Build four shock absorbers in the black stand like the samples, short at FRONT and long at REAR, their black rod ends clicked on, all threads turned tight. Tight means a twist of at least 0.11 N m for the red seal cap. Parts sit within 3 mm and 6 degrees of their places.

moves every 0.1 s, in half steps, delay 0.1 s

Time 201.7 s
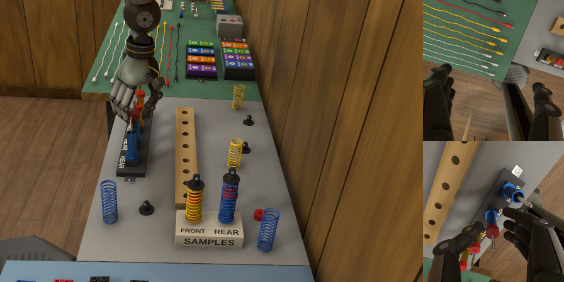C533 R469629470496600496438494422032t500474645i523523646m500524646r477524646e471517412 L447592569500600500527500404126t500576645i523426647m500426647r477426647e385502604

R498498506502382498500e493476528
R496498506502384498500
R494500504502382500500e491476522
R492500504502384500500e495486512
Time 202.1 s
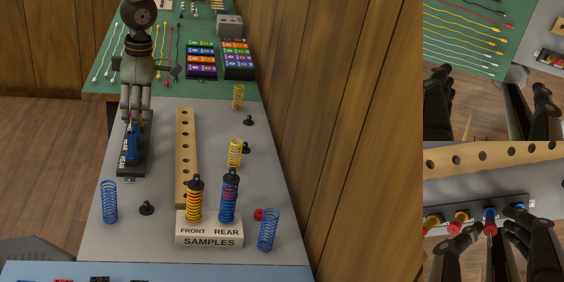C533 R469629472501600495520495402032t500474645i523523646m500524646r477524646e470511417 L447592569500600500527500404126t500576645i523426647m500426647r477426647e385502604

R492498502502384500500e502504496
R490498500502384500500e500502496
R490500496502386500500e496490498
R490498496502404500500
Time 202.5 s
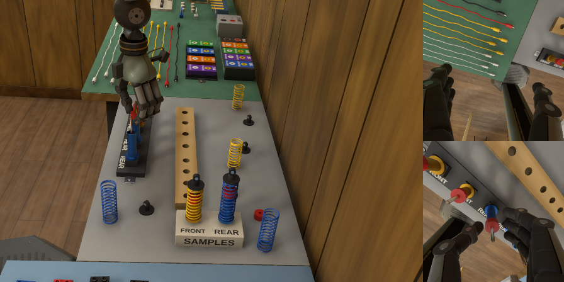C533 R467629473504600498588495453032t500474645i523523646m500524646r477524646e469510417 L447592569500600500527500404126t500576645i523426647m500426647r477426647e385502604

R492498498502428500500
R494500496500462500500
R498498498500488500500
hold
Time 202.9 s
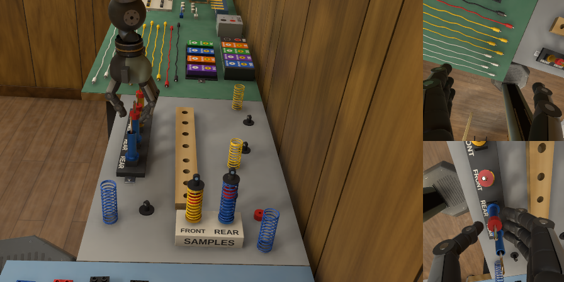C533 R466629473505600500600495495032t500474645i523523646m500524646r477524646e469509416 L447592569500600500527500404126t500576645i523426647m500426647r477426647e385502604

hold
R502498500500496500500t500501500i500499500m500499500r500499500
R504498502500492500500t500505500i500496500m500495500r500495500
R502498500500492500500t500508500i500492500m500492500r500492500
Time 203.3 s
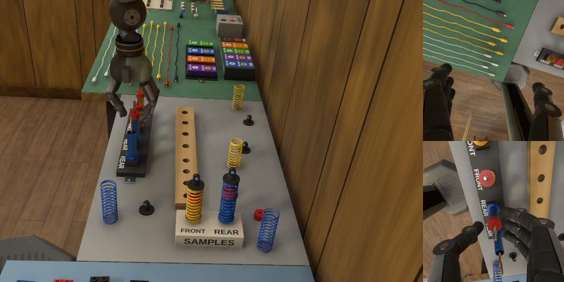C533 R467629473504600500600496497031t500475645i523523646m500524646r477524646e469509417 L447592569500600500527500404126t500576645i523426647m500426647r477426647e385502604

R500500498t500504500i500496500m500495500r500494500
Rt500505500i500496500m500495500r500496500
Rt500500501i500499500m500499500
Rt500506498i500498499m500497499r500498499
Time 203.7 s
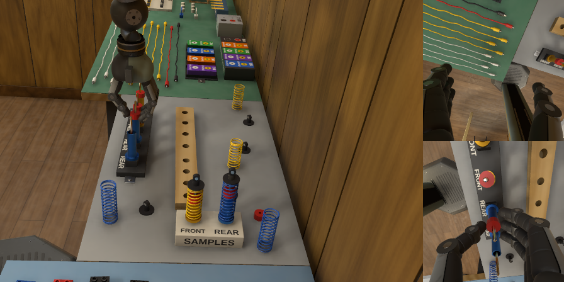C533 R467629473504600500600496500021t500480645i523518646m500519647r477518646e469509417 L447592569500600500527500404126t500576645i523426647m500426647r477426647e385502604

R496500498t500512495i500495498m500493497r500495498
Rt500517493i500493498m500491497r500493498
R496498498500508500500t500514494m500490497r500494498
R496498500500548500500i500495499m500487496r500495499
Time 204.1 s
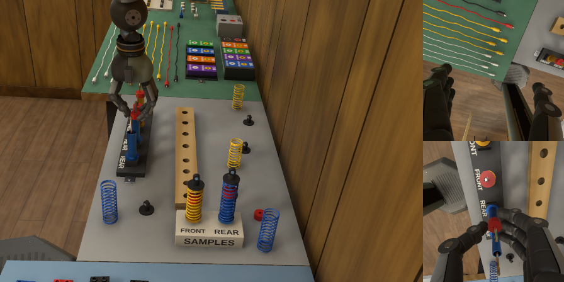C533 R467629473504600500600496500018t500484644i523513645m500520647r477513645e469509417 L447592569500600500527500404126t500576645i523426647m500426647r477426647e385502604

R498498500500588500500t500511496m500484495e506514504
R500500502500606500500
R500500502500610500500i500498500m500483495
R502498500500610500500t500511496r500499500e508520498
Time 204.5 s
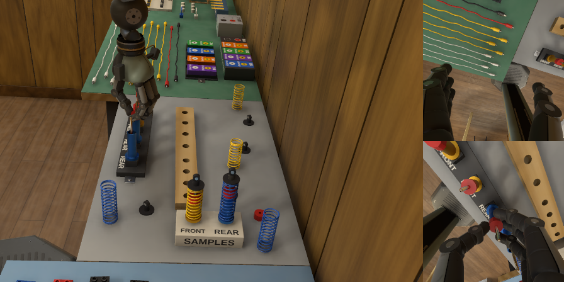C533 R467629473504600498585495448017t500486643i523509644m500521647r477509644e470511417 L447592569500600500527500404126t500576645i523426647m500426647r477426647e385502604

R502498498500612500500
R500500498500614500500
R500500498500612500500e508522492
R502500498500610500500t500512495i500499499m500482494r500499499
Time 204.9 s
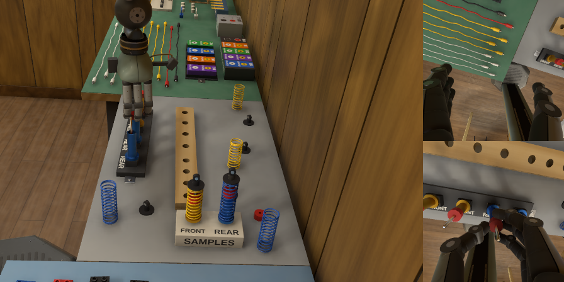C533 R467629474501600496519496402017t500486644i523507644m500521647r477508644e472516416 L447592569500600500527500404126t500576645i523426647m500426647r477426647e385502604

R502500498500610500500
R502500498500610500500e505522484
R502500498500612500500
R502498496500612500500
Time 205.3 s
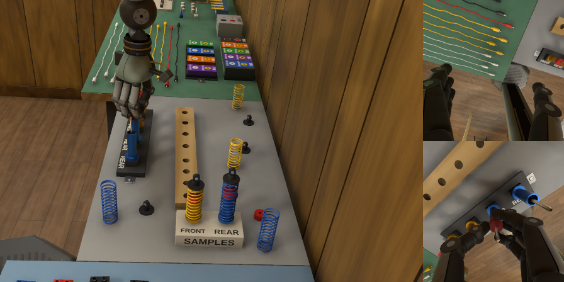C533 R468629473497600496432496427017t500486644i523506643m500521647r477507643e473521411 L447592569500600500527500404126t500576645i523426647m500426647r477426647e385502604

R500500496500610500500e503520480
R500500496500612500500
R498500496500612500500
R498500494500612500500
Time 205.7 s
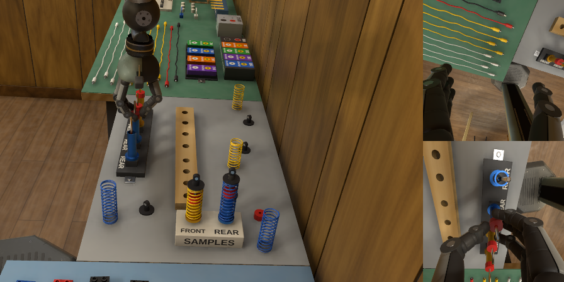C533 R468629473495600499401495490017t500486644i523506643m500521647r477507643e473525408 L447592569500600500527500404126t500576645i523426647m500426647r477426647e385502604

R498500496498610500500e501516484
R498500496498612500500
R498498496500612498500
R496500496500612500500t500511496i500500501m500481494r500500501e500516492
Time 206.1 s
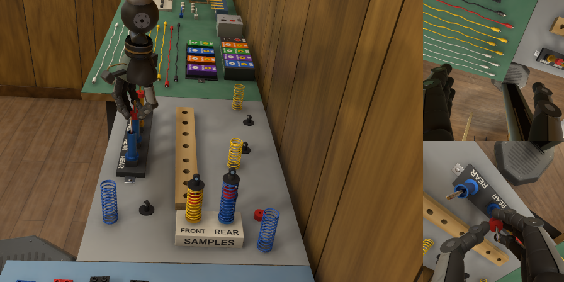C533 R468629473497600503433496574017t500486644i523506643m500521647r477507643e474530402 L447592569500600500527500404126t500576645i523426647m500426647r477426647e384502604

R496500496498612500500
R496498498498610500500
R494500500500610500500e500494506
R494500500500610500500t500508497i500501500m500485495r500501500e500486510
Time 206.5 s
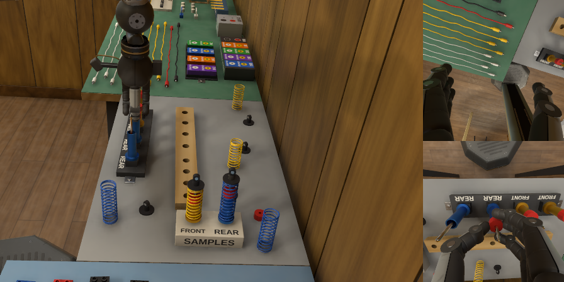C533 R467629472500600504510496599017t500486644i523507644m500521647r477507644e474531402 L447592569500600500527500404126t500576645i523426647m500426647r477426647e385502604

R496500500500610500500t500506498i500502501m500486496r500502501
R498500500500592500500t500505499i500503501m500487496e502506508
R498500500500568500500t500504499r500502501
R498500498500538500500r500502501
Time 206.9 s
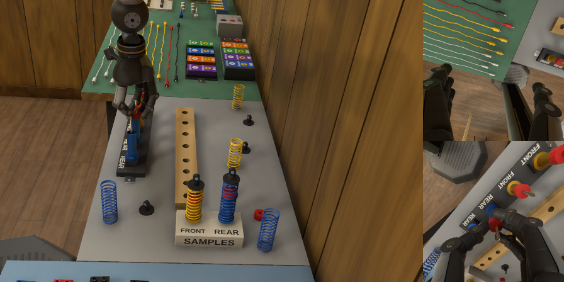C533 R467629473503600503569495572018t500485644i523508645m500520647r477508644e474531403 L446592569500600500527500404126t500576645i523426647m500426647r477426647e385502604

Rt500504499i500502501m500489497r500502501
Rt500503499r500502501
Ri500502501m500490497
R498500500500500500500t500502499i500501500m500493498
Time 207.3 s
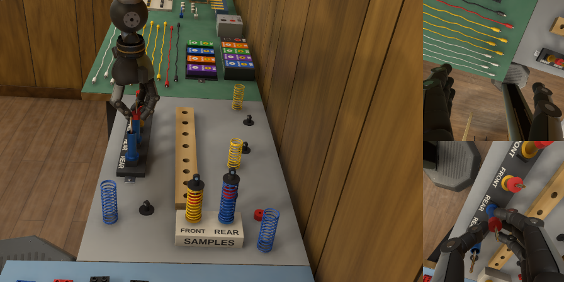C533 R467629473504600503580495559018t500483645i523510645m500519647r477511646e474531403 L447592569500600500527500404126t500576645i523426647m500426647r477426647e385502604

R498502500t500501500i500500499m500498500
Rt500501500i500499500m500501500r500499500
Rt500500499i500501500m500501500r500500499
R498500498500498500500t500499500m500501500r500501500
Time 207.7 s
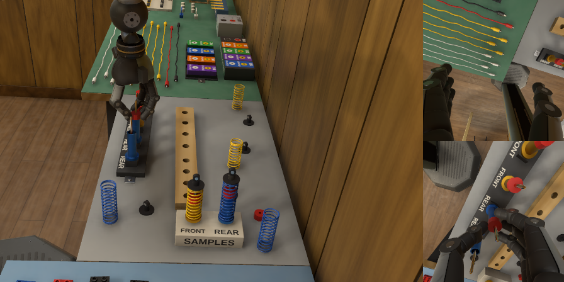C533 R467629473503600503580496559020t500483645i523510645m500520648r477511646e474532404 L447592569500600500527500404126t500576645i523426647m500426647r477426647e385502604

R498498498500492500500i500502500m500501500r500502500
R500498498500480500500t500497500i500503500m500503499r500504500
R500498498500444500500t500493500i500509501m500507499r500509501
R500498496500408500500t500492500i500511501m500506499r500511501e498490494
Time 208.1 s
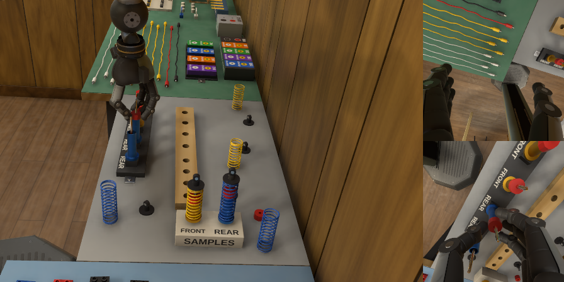C533 R467629473503600503576496565023t500482645i523512645m500522648r477512645e474531404 L447592569500600500527500404126t500576645i523426647m500426647r477426647e385502604

R502498496502392500500t500494500m500503500
R502498498502388500500m500499500e496484500
R502500498500388498500i500503500m500497500r500503500
R502500500502386498500
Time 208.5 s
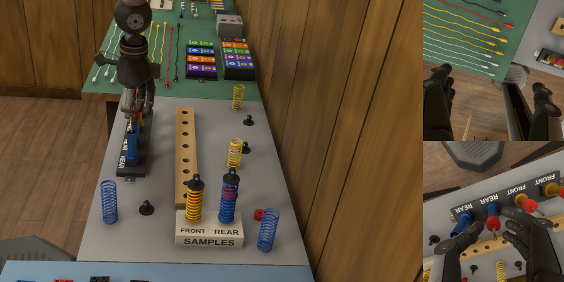C533 R467629472500600504501496600034t500474645i523523646m500526647r477523646e473528403 L447592568500600500527500404126t500576645i523426647m500426647r477426647e384502604

R500498500502386500500e498486510
R500498500500386500500
R500498500500388500500
R500500500500388500500e499482520
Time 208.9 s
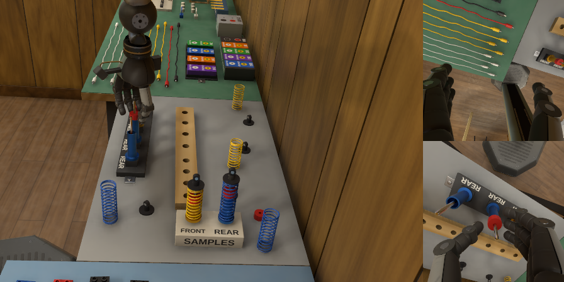C533 R468630473497600502426496567033t500474645i523524646m500524647r477524646e473525405 L447592569500600500527500404126t500576645i523426647m500426647r477426647e385502604

R500498502502388500500
R498498500502388500500
R498498500502388498500e497480524
R496500500500388498500
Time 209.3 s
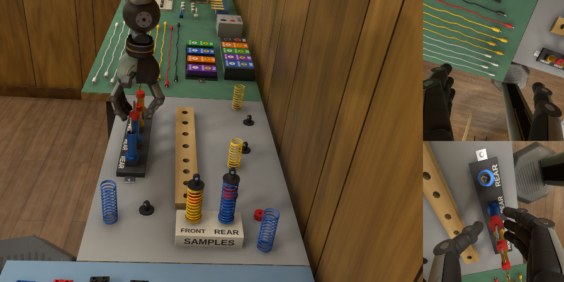C533 R468629473495600499401495489033t500474645i523524646m500524647r477524646e473521410 L447592569500600500527500404126t500576645i523426647m500426647r477426647e385502604

R496498500500388500500e495476528
R496498500502388500500
R498500500502386500500e493476524
R496500498500386500500
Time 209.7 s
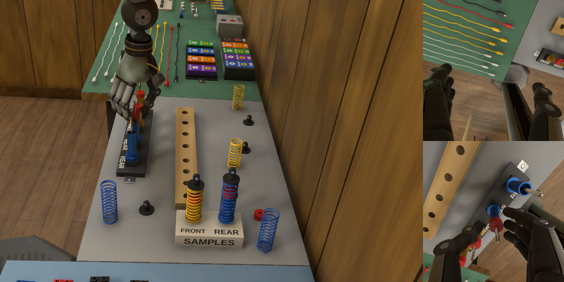C533 R468629474498600497442496419033t500474645i523524646m500524647r477524646e471515415 L447592569500600500527500404126t500576645i523426647m500426647r477426647e385502604

R496498498500388500500
R496498498502386500500
R498498496502388500500
R496498496502392500500e498498498
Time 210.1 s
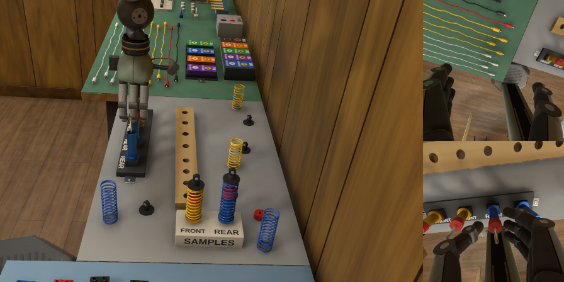C533 R467629474500600495512495401033t500474645i523524646m500524647r477524646e470512418 L447592569500600500527500404126t500576645i523426647m500426647r477426647e385502604

R496500496502410500500
R498500496502432500500
R500498496500462500500
R498498498
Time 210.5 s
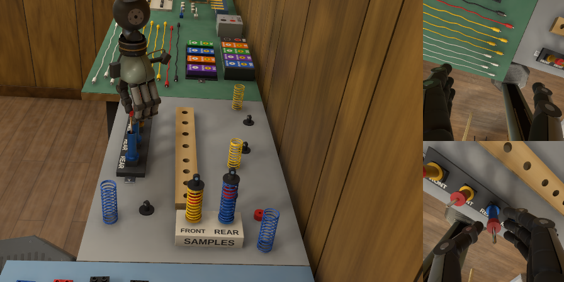C533 R467630473503600497574496433033t500474645i523524646m500524647r477524646e469511417 L447592569500600500527500404126t500576645i523426647m500426647r477426647e384502604

hold
hold
R498498498t500502500i500499500m500498500r500499500
R496498496t500506500i500495500m500495500r500495500
Ri500492500m500495500r500492500
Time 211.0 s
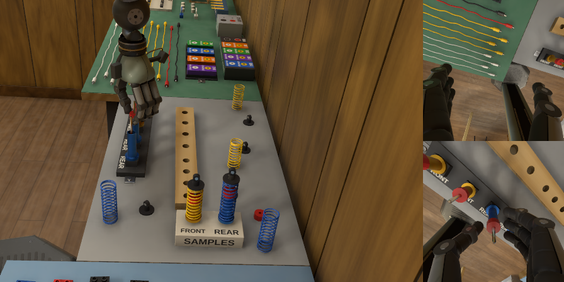C533 R467629473503600497575496434031t500475645i523524646m500524647r477524646e469511417 L447592569500600500527500404126t500576645i523426647m500426647r477426647e384502604

R498500498t500506500i500496500m500495500r500495500
Rt500506500i500495500m500495500r500495500
Rt500505500i500496500m500495500r500496500
Rt500504499i500499500m500497499r500499500
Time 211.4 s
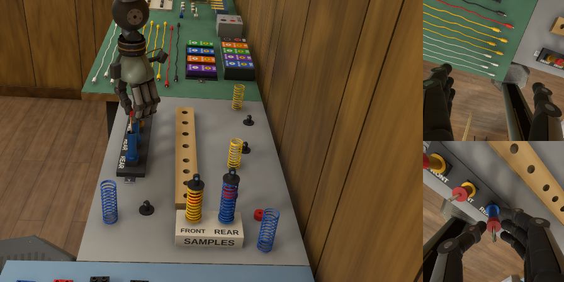C533 R467629473503600497575496434021t500481645i523517646m500519647r477517646e469511417 L447592569500600500527500404126t500576645i523426647m500426647r477426647e384502604

Rt500509496i500497499m500494498r500497499
R496500498t500515493i500494497m500490496r500494497
R496500500500506500500t500515493m500489496
R498500500500546500500t500514494i500494498m500486495r500494498
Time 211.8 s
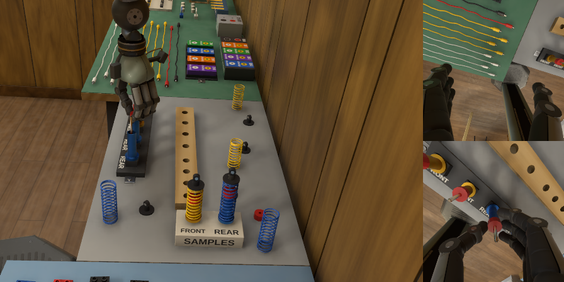C533 R467629473503600497575496434018t500485644i523513645m500520647r477512645e469511418 L447592569500600500527500404126t500576645i523426647m500426647r477426647e384502604

R500500500500590500500m500484495
R502500498500612500500t500510496
R502500498500614500500m500483494e508520494
R502500498500616500500i500499500r500499500
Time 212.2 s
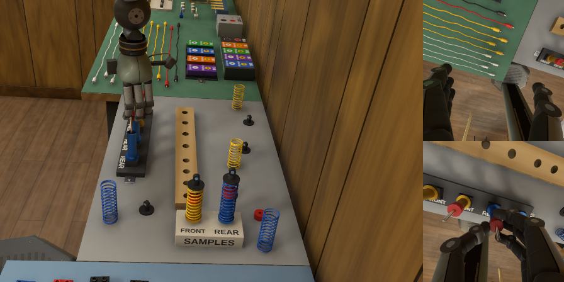C533 R467629473501600496530496405017t500487643i523508644m500521647r477508644e471514416 L447592569500600500527500404126t500576645i523426647m500426647r477426647e385502604

R502500498498614500500
R502500498498614500500
R500500496500614500500e505524482
R500500496500614500500
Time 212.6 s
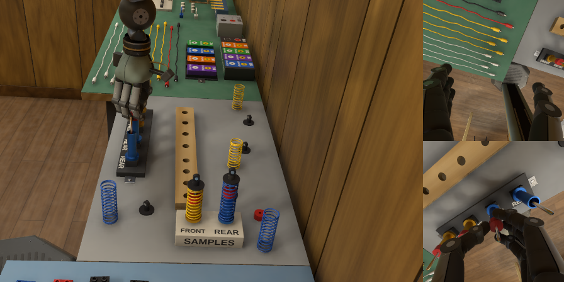C533 R467629473498600496447495415017t500486643i523508643m500521647r477507644e472519413 L447592569500600500527500404126t500576645i523426647m500426647r477426647e385502604

R500500496500616500500
R500500496500614500500e503522478
R498500494500616500500
R498500496500614500500
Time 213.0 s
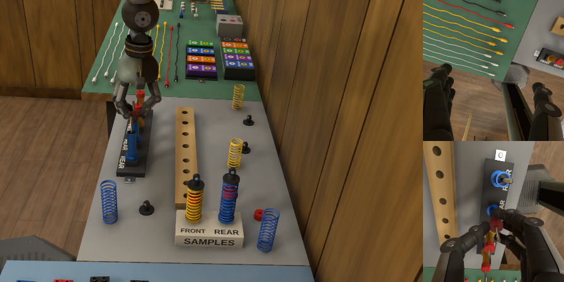C533 R468630473495600500400495495017t500486643i523508643m500521647r477507644e473525407 L447592569500600500527500404126t500576645i523426647m500426647r477426647e385502604

R498500496498614500500e503520480
R498500496498614500500
R496500496498614500500t500510496m500482494
R494500496500616500500e500516490
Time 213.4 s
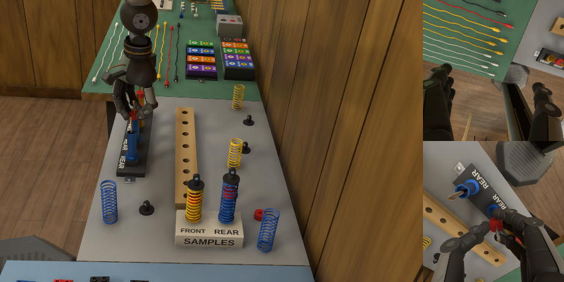C533 R467630472497600503431496572017t500486643i523508643m500521647r477507644e474529403 L447592569500600500527500404126t500576645i523426647m500426647r477426647e385502604

R496500498500616500500
R496500498500616500500
R496500498498614500500e502510504
R496500500498614500500
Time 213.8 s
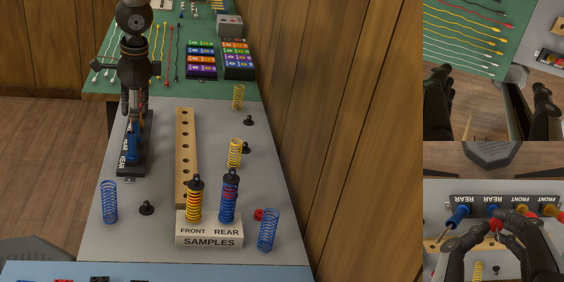C533 R467630472500600505509495599017t500486643i523508643m500521647r477507644e474532401 L447592569500600500527500404126t500576645i523426647m500426647r477426647e384502604

R496500500498612500500e503498514
R496500500500594500500e501486514
R498500500500570500500
R498500498500538500500
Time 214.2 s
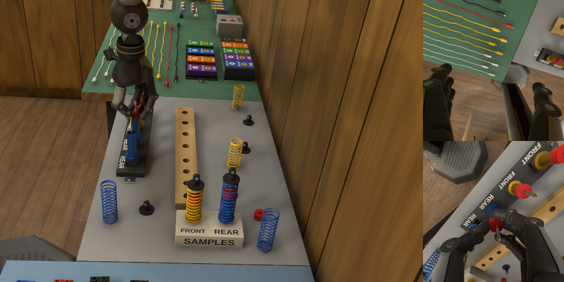C533 R466630473503600503570496571017t500486643i523508643m500521647r477507644e474531403 L447592569500600500527500404126t500576645i523426647m500426647r477426647e385502604

R498500498500512500500
R498500498500502500500
hold
Rt500507498m500486495
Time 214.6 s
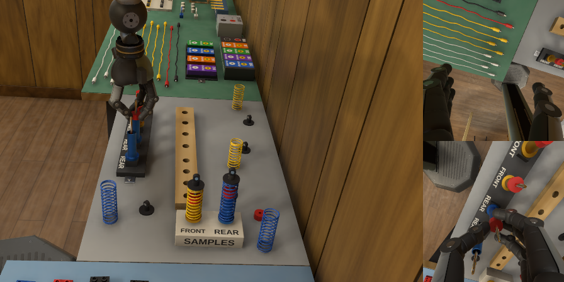C533 R466630473504600503581496558017t500486643i523508643m500521647r477507644e474531404 L447592569500600500527500404126t500576645i523426647m500426647r477426647e385502604

R498502498t500502499m500495499
Rt500499500m500501500
Ri500501500r500501500
R498500498t500499500i500502500m500501500r500502500
R498498498500494500500
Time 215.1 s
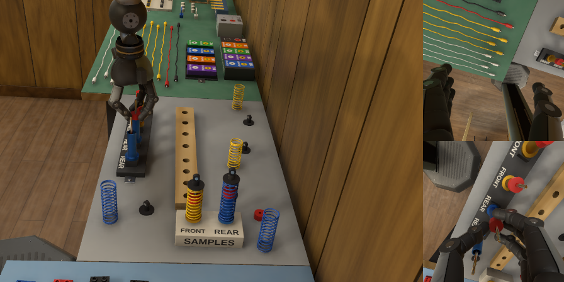C533 R466630472503600503581496558021t500484644i523508643m500523647r477508644e474531404 L447592569500600500527500404126t500576645i523426647m500426647r477426647e385502604

R500498498500480500500t500497500i500504500m500502500r500504500
R500500498500442500500t500492500i500510501m500506499r500511501e498488500
R500500496500408500500t500489500i500512502r500512502
R500498498502392500500t500492501i500511503m500503500r500511503
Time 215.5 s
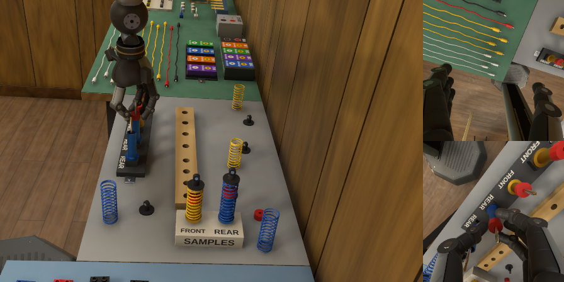C533 R466630472502600503552496585031t500479644i523516644m500527647r477516644e474529403 L447592569500600500527500404126t500576645i523426647m500426647r477426647e385502604

R500498498502388500500t500496501m500499500r500507502e498492494
R502498498502386500500i500504501m500497500
R502498498500388500500m500496499e498482508
R502498500500388498500
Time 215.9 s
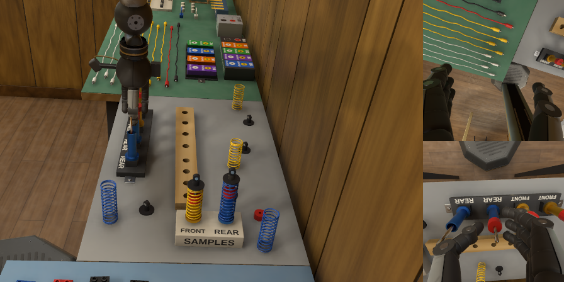C533 R467630472499600504482496598034t500475645i523523646m500526647r477523646e473528403 L447592569500600500527500404126t500576645i523426647m500426647r477426647e385502604

R500498500502386498500m500498500r500501500
R498498500502388500500e497482518
R500498500500388500500
R500498500500388500500
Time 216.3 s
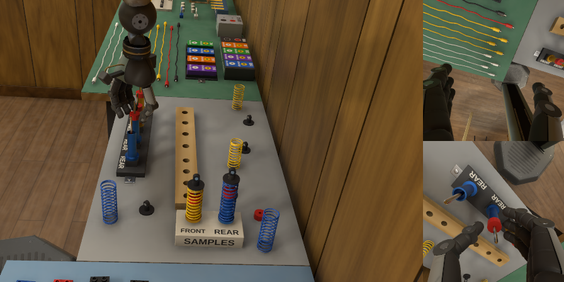C533 R467630472496600502414496552032t500475645i523524646m500524647r477524646e473524405 L447592569500600500527500404126t500576645i523426647m500426647r477426647e385502604

R498498500502388500500e497480524
R498500500502388500500
R496498500500392500500
R496498498500408500500
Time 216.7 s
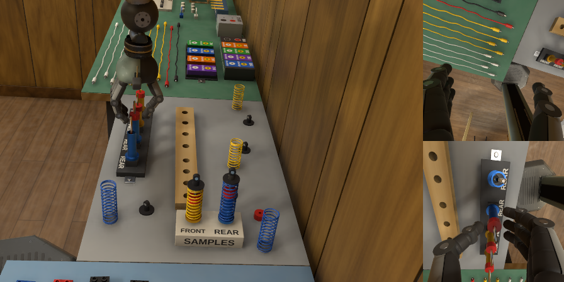C533 R467630473496600498404495471032t500475645i523524646m500524647r477524646e472519410 L447592569500600500527500404126t500576645i523426647m500426647r477426647e385502604

R498498498502432498500e495486518
R498500498502462498500
R498500498500488500500
hold
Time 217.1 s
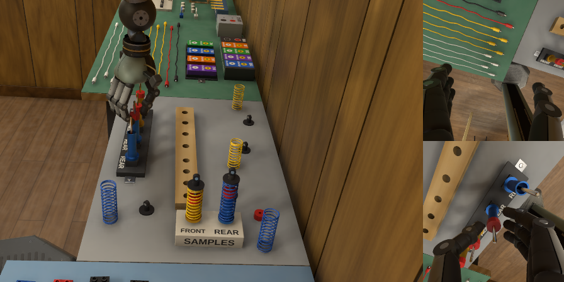C533 R467630473497600497425496434032t500475645i523524646m500524647r477524646e471516413 L447592569500600500527500404126t500576645i523426647m500426647r477426647e385502604

hold
hold
hold
R498498498500496500500t500503500i500497500m500496500r500497500
R498498498500494500500t500507500i500494500m500495500r500494500
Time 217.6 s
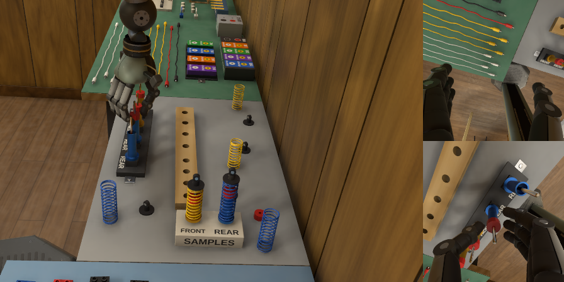C533 R467630473497600497426495433031t500475645i523523646m500523647r477523646e471516414 L447592569500600500527500404126t500576645i523426647m500426647r477426647e385502604

R498498498500496500500t500505500m500495500r500491500
R498500498t500505500m500495500r500496500
Rt500505500i500496500m500495500r500495500
Rt500501500i500501500m500499500r500501500
